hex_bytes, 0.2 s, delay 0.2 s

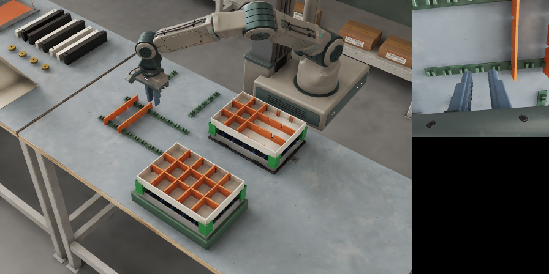R -181 1232 1449, 0 100 1, -78 0 62, 20. Base. Camera 1345, 0 70 72, 100 0 0

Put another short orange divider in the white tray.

8788D1928800800800D0F800800800
